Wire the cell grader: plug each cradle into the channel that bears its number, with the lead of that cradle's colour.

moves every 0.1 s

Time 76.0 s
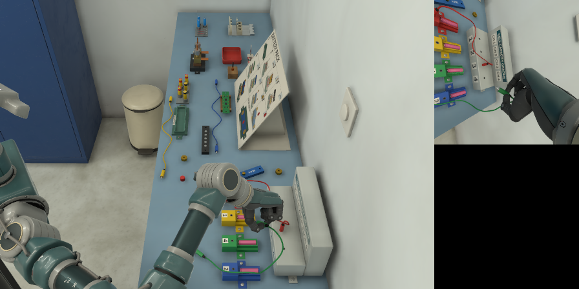C544 R531703393525590464575506566000t518537606i518556609m506545563r490543556l478541551e464677324

R526529510485496489500
R525528511485496489500
R525527511485496490500
R524528510486496491500
R521530508488496492500
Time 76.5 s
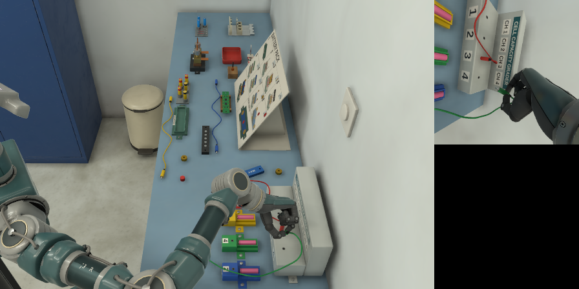C544 R548720398545568442571512569000t518537606i518556609m506545563r490543556l478541551e472678336

R516529505491497494500
R509527501496499496500
R504523499499499498500
R502517499
R501511500500500500500e502501504
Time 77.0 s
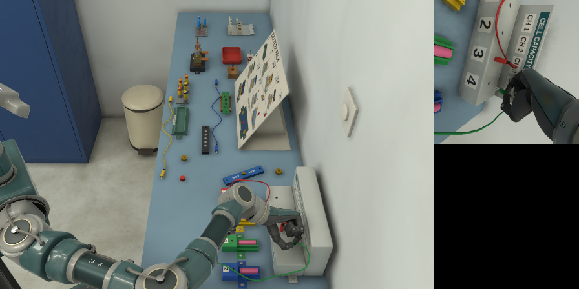C544 R554733399551560438570514570000t518537606i518556609m506545563r490543556l478541551e475683340

hold
hold
hold
hold
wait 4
R499502501501500501500
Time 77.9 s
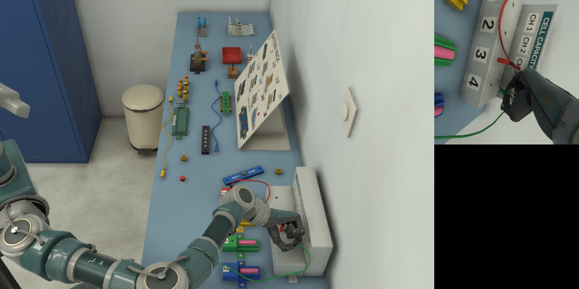C544 R554735399550560438570514570000t518537606i518556609m506545563r490543556l478541551e475682341

R499505501
R499506501501499501500
R498505501
R496504501500500500500
R496503502
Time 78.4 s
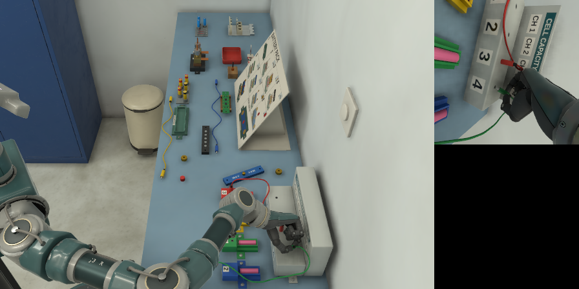C544 R554737399550562439569514571000t518537606i518556609m506545563r490543556l478541551e475683341

R495503502
R494503502
R493502503501500499500
R490501505503500498500
R487501506505499498500
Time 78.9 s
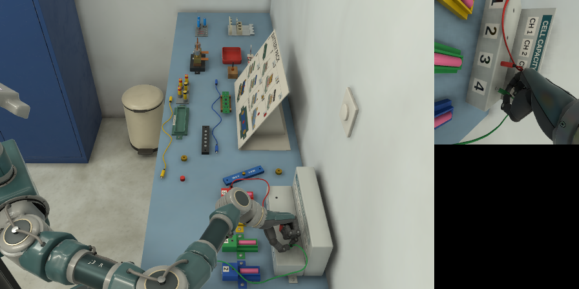C544 R552737400551563442570509571000t517538606i518557609m506545563r490543556l478541551e475683340

R487501507504499498500
R489502506502499499500
hold
Rt506528477i509468472
hold
